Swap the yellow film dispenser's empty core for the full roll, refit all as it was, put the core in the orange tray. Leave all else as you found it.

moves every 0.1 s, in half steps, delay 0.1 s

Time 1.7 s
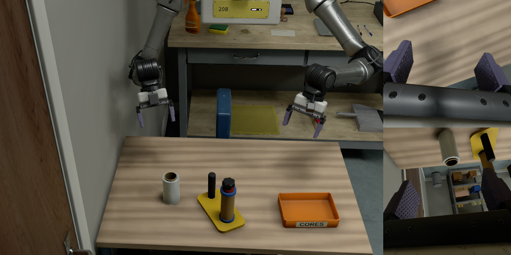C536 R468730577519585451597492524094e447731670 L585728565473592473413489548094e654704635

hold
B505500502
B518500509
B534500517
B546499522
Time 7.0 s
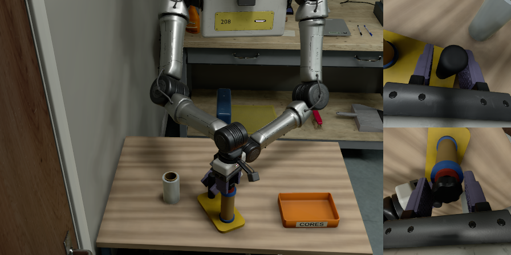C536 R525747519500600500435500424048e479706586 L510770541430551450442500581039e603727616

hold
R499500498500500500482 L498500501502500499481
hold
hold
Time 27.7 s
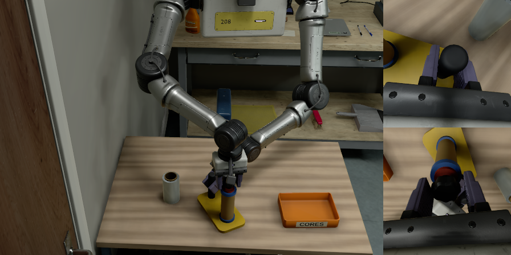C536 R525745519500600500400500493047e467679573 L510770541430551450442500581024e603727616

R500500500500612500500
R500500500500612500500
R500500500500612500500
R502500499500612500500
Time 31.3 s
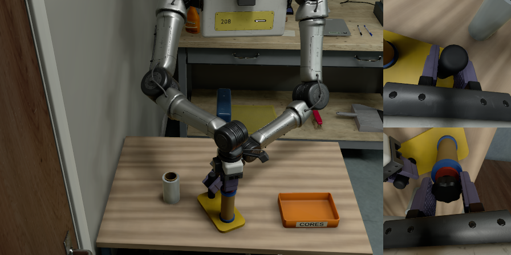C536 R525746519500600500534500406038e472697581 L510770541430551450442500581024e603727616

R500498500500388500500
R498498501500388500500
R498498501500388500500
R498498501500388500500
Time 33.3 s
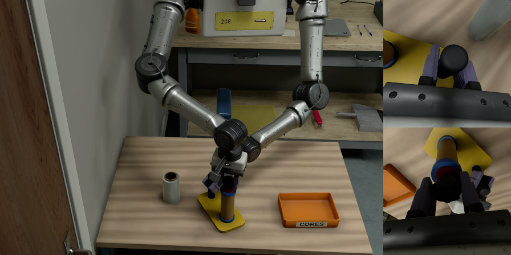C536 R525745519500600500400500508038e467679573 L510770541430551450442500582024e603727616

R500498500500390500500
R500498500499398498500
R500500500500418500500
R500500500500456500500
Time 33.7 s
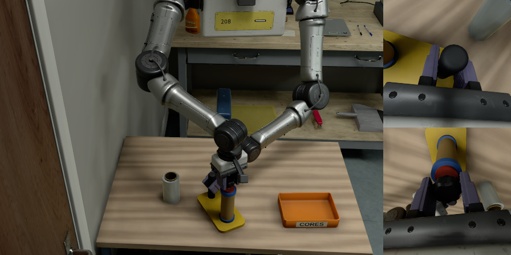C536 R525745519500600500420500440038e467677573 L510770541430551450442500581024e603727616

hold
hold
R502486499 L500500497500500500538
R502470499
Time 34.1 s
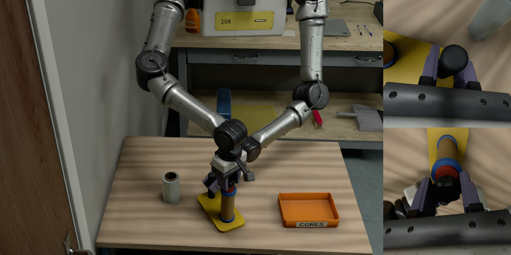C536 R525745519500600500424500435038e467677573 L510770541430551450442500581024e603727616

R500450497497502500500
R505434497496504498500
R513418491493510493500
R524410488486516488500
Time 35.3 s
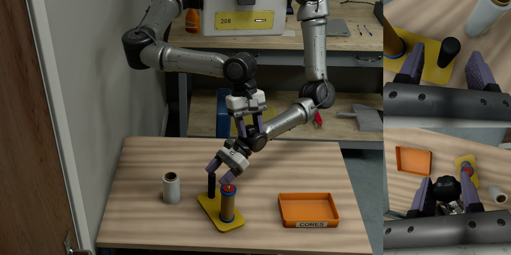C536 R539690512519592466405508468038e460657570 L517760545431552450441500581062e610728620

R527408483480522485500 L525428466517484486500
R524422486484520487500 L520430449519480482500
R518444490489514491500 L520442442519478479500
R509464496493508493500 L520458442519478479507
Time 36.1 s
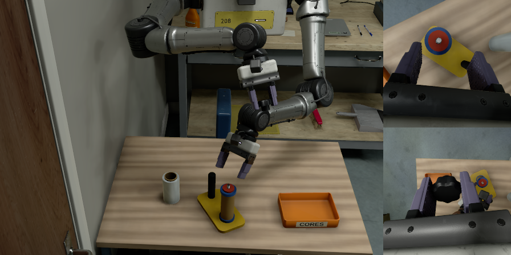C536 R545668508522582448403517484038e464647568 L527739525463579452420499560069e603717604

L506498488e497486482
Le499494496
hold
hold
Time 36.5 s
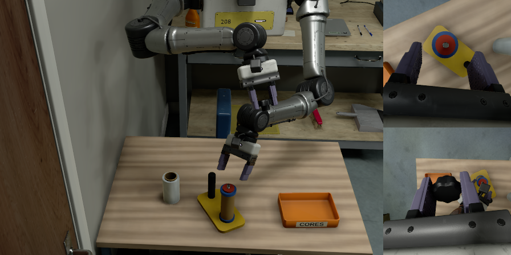C536 R545668508522582448403517484038e464647568 L528739523467582454418499558069e602714600

L497508495
L493516490
L490524485e492490489
L489532481499500498489e493482483
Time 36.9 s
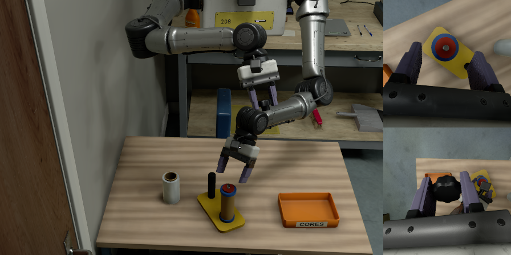C536 R545668508522582448403517484038e464647568 L527741522466582454419499558069e601714600

L488536479e485484486
L486534480
L490526485
L493518490
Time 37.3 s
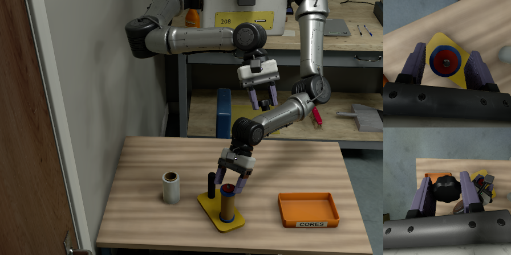C536 R545668508522582448403517484038e464647568 L524749517467582453418500558058e598711597

L497510495
hold
hold
L500500500
L500500500500498500497
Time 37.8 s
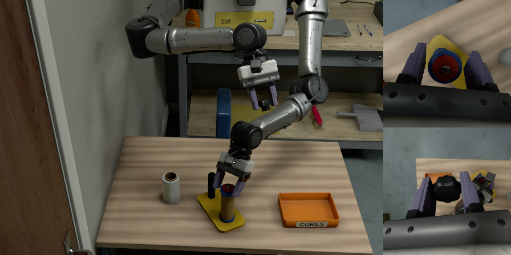C536 R545668508522582448403517484038e464647568 L523750516467582453418500558058e595710597

hold
hold
hold
L500500500500502500497
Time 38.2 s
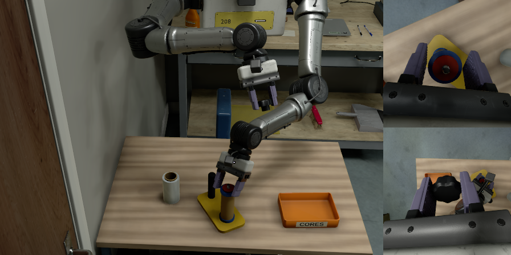C536 R545668508522582448403517484038e464647568 L523750516468582453418500557055e595710597

hold
L500500500500500500497
L500500500
L500500500500500500497
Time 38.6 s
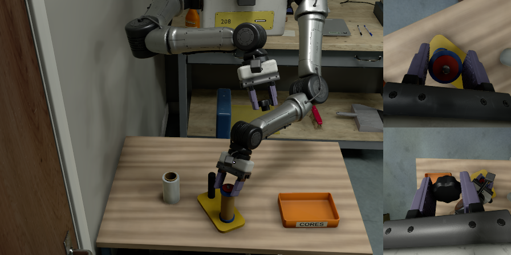C536 R545668508522582448403517484038e464647568 L523750516467582453418500558049e595710597

hold
hold
L500494500
L500488500
L500480500
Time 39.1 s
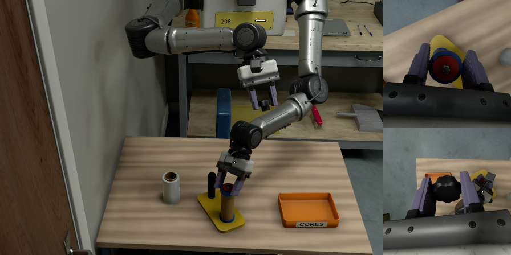C536 R545668508522582448403517484038e464647568 L523750516467582453418500558048e596710596

L500476500
L500468500
L500458500
L500446500
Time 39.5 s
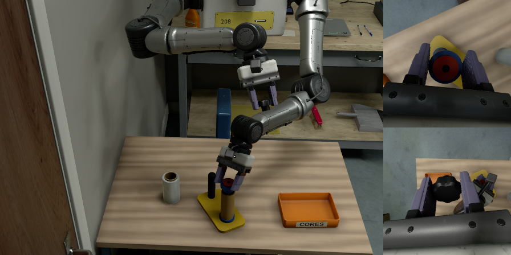C536 R545668508522582448403517484038e464647568 L523744516467582453418500558048e597709595

L501444502
L508464511501498502500
L516490526
L525522546500496500500
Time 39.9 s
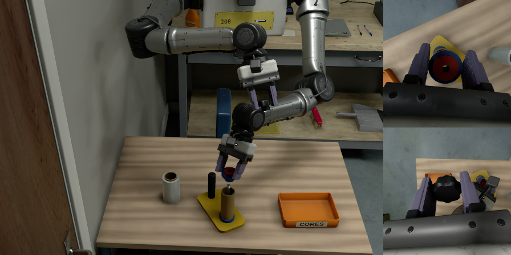C536 R545668508522582448403517484038e464647568 L524734518467582453418500557048e599707594

L533546557500494500500
L542568556500488500500
L548582547500482500500
L546592531500476500500e528538546
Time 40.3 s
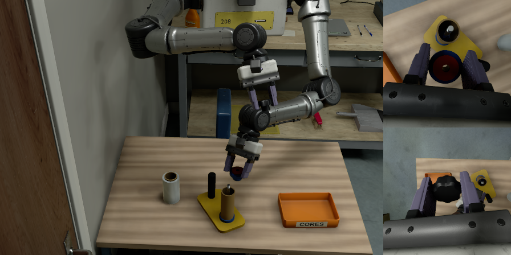C536 R545668508523582448403517484038e464647568 L532745529470582451414500551048e608715602

L546596517502470499500e526520526
L543590506502470499500e531492495
L537578504500474500500e533472474
L530556501500482500500e525470473
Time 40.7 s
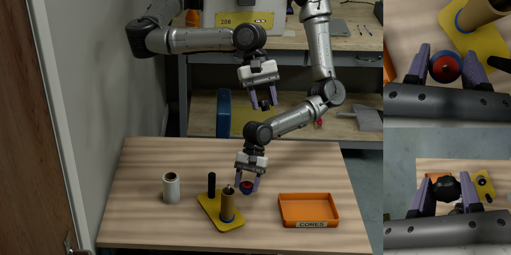C536 R545668508522582448403517484038e464647568 L543767533483582446405500531048e616718606

L518534502500488500500e513480481
L508514501e505488489
hold
hold
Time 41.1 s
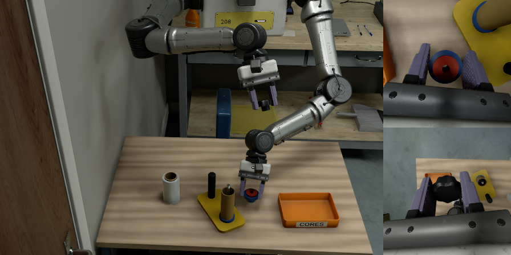C536 R545668508522582448403517484038e464647568 L545772533486582445403500525048e618715603

hold
L497508500
L499516498e495500496
L500524500e494498495
L500526500e494496495
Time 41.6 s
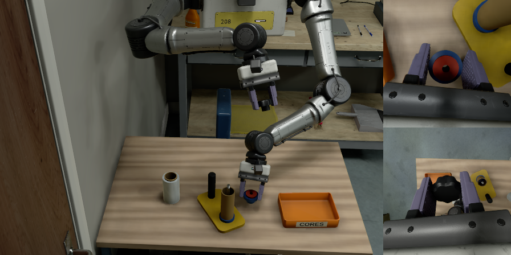C536 R545668508522582448403517484038e464647568 L545773533485582445403500525048e617715603

L500522500e492498496
L500514500e496498498
L500508500
hold
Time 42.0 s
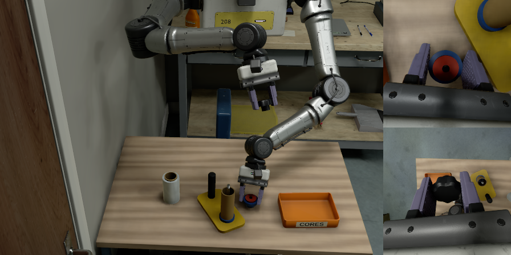C536 R545668508522582448403517484038e464647568 L545778533485582445403500526048e616714602

hold
hold
L501502502500500500516
hold
hold
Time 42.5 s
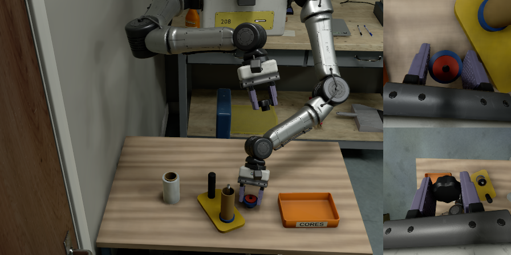C536 R545668508522582448403517484038e464647568 L545778533485582445403500526048e616714602

hold
hold
hold
L500494500
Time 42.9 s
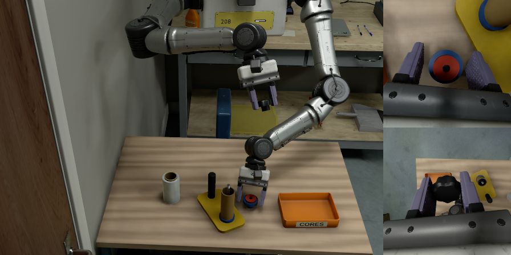C536 R545668508522582448403517484038e464647568 L545778533485582445403500526064e616714602

L501484502
L500468503
L498450504500502500500
L486432498500510500500
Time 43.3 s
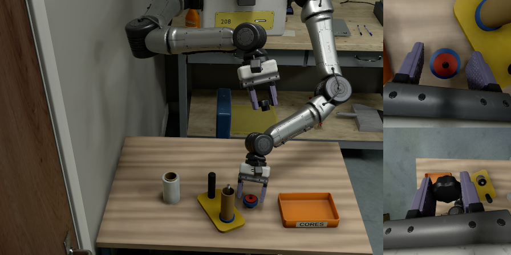C536 R545668508522582448403517484038e464647568 L545774534485582445403500526064e617714602

L474422487498518501500
L461420476497526502500
L453424472497530502500
L453432475496530501500e488452459
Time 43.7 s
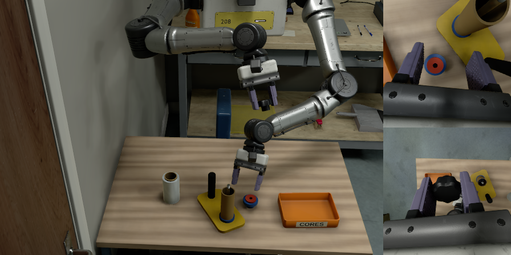C536 R545668508522582448403517484038e464647568 L539757530476581446408500540064e620707597

L459442477497528500500
L470456482498522501500
L479470488500514503500
L488484494
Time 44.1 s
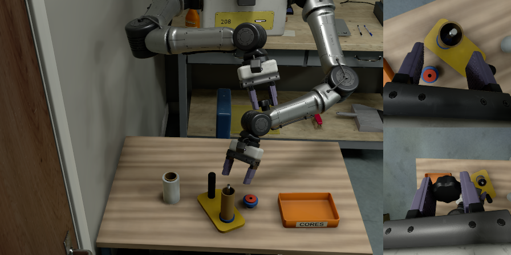C536 R545668508522582448403517484038e464647568 L531746526466580450417500556064e617699589

L496494498500502500500
hold
hold
L497510495
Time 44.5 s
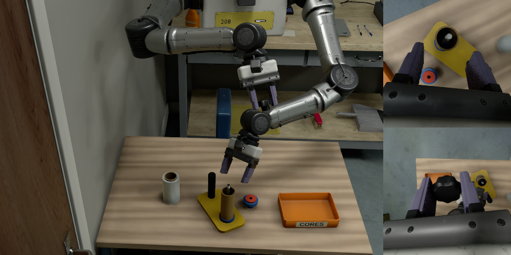C536 R545668508522582448403517484038e464647568 L530744526465580451418500558064e616697588

L491520487
L485534479
L480542472500500500497
L480546472
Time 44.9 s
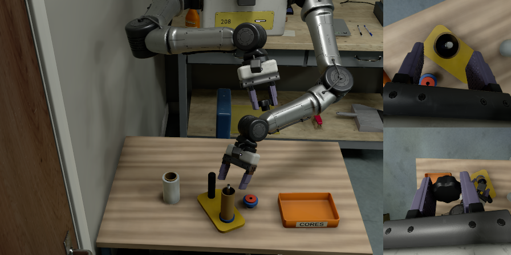C536 R545668508522582448403517484038e464647568 L527750522465580451418500558064e612698588

L483542475
L487534482500500500497
L491522487
L494510492500500500497
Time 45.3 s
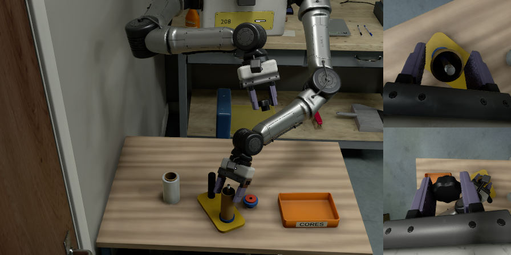C536 R545668508522582448403517484038e464647568 L524758517465580451418500558059e603700588

hold
L500500500498500501497
hold
hold
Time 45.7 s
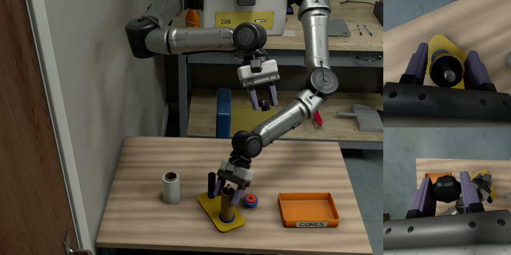C536 R545668508522582448403517484038e464647568 L523759517465579451418500558053e601700589

L502500499499500498497
L502500499
L500500500500500500497
hold
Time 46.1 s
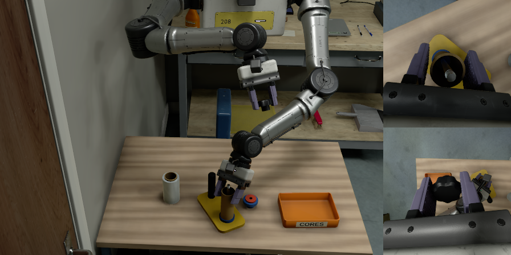C536 R545668508522582448403517484038e464647568 L524759516465579450418501558047e601700589

L500500500500500500497
hold
L500500500502500499497
hold
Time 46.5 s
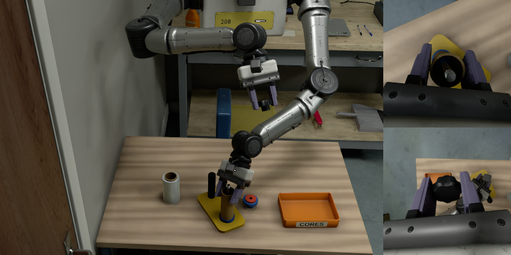C536 R545668508522582448403517484038e464647568 L523759517465579450418500558041e601700589

L500500500500500500497
hold
L500498500
L500488500
L499472498
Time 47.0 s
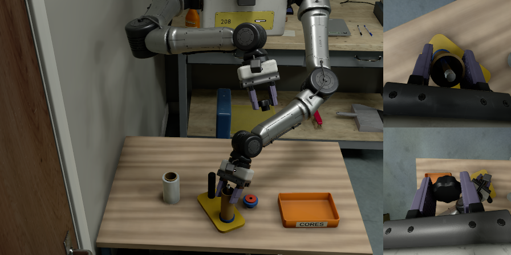C536 R545668508522582448403517484038e464647568 L523759517465580451418500558041e601700589

L500446497
L500424500
L500410500
L500404500
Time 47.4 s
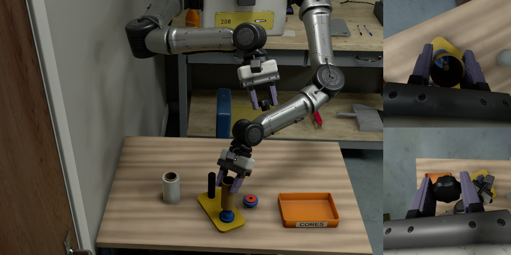C536 R545668508523582448403517484038e464647568 L523746517465580450418500558041e605696586

L499404498
L502410499e518456480
L513432501500498500500e521466485
L527458503500494500500e530480494
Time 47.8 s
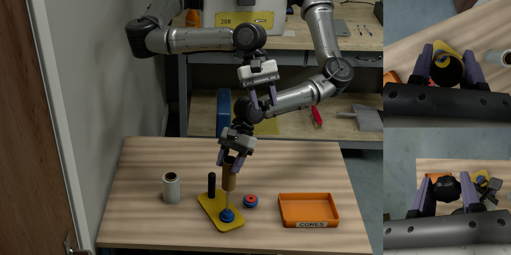C536 R545668508522582448403517484038e464647568 L524726516465580450418500558041e609688582

L546494507500490500500
L566520507500488500500
L586538508500484500500
L597544510500482500500
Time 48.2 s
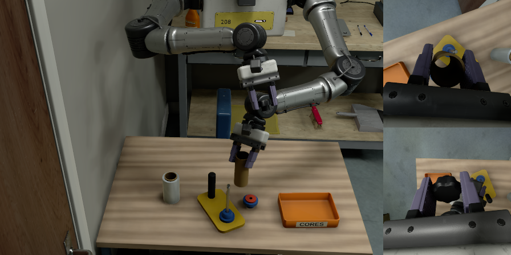C536 R545668508522582448403517484038e464647568 L535726518469580448414501551041e618687583

L600548510500482500500
L600548510500482500500
L600546510500480500500
L601546512500480500500
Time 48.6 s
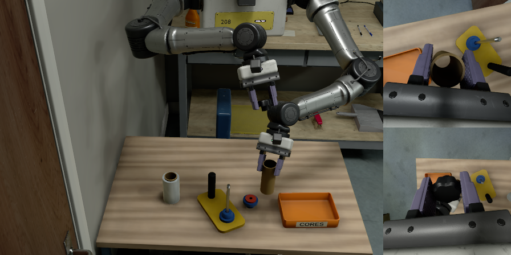C536 R545668508522582448403517484038e464647568 L557736520477579444408500539041e633693590

L601546512500482500500e560510541
L598546511500482500500e555506540
L590542510500482500500
L577538509500484500500
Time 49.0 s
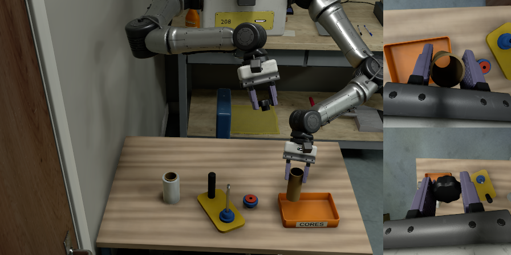C536 R546668508523582448403517484038e464647568 L578745522485579441403500525041e646695600

L556526507500490500500
L536516502500494500500
L514506500
L503502500502498499500
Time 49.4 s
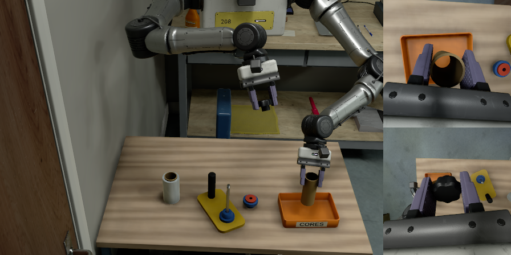C536 R545668508522582448403517484038e464647568 L589750523489579440402500518041e653697606

L500500500
L500500500500500500500
hold
L500502500
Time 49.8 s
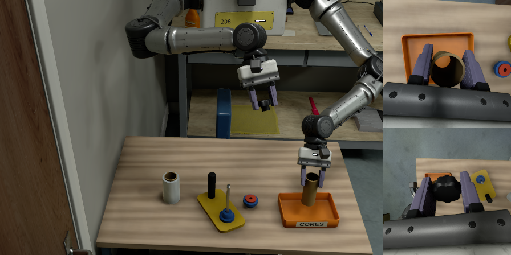C536 R545668508522582448403517484038e464647568 L589751523489580440402500518041e653697606

L500508500
L500518500
L500536500
L500546500
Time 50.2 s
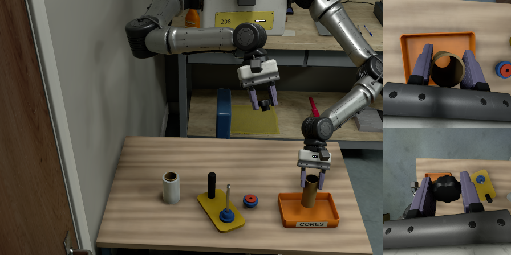C536 R545668508522582448403517484038e464647568 L589753523489580441402500518041e652698606

L500544500
L500536500
L499526498
L500518500
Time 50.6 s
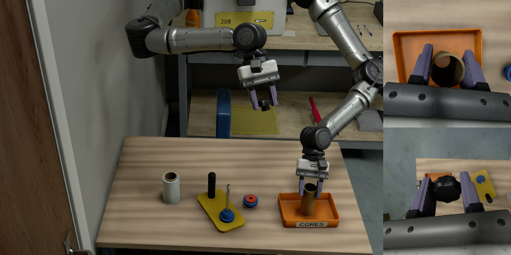C536 R545668508522582448403517484038e464647568 L589762523489580441402500518041e649702607

hold
hold
L500502500500500500534
hold
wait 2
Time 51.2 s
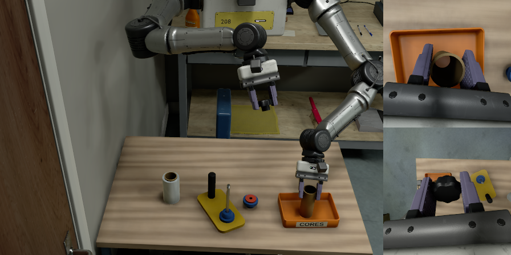C536 R545668508522582448403517484038e464647568 L589764523489580440402500518041e648703607

hold
hold
hold
hold
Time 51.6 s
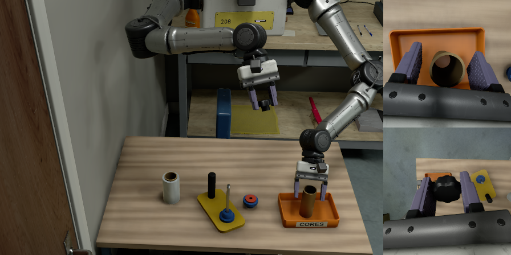C536 R545668508522582448403517484038e464647568 L589764523489580440402500518073e648703607

L501498502
L502490506e509490499
L503480515
L505462528
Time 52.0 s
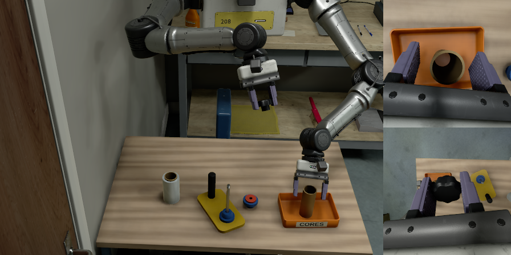C536 R545668508522582448403517484038e464647568 L589762524489580440402500518075e649702607

L503450539
L489448540500504500500
L467456533500508500500
L438468524500512500500
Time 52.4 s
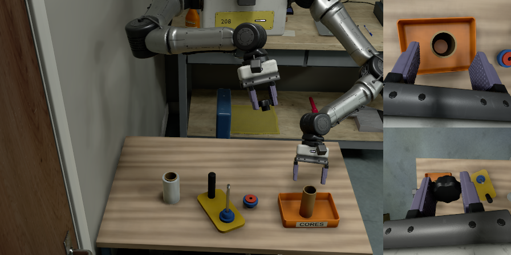C536 R546668508523582448403517484038e464647568 L588752532488579440402500520075e655699610

L414480517500514500500e465504471
L399486512498518501500
L393488512498520501500
L394492513500520500500
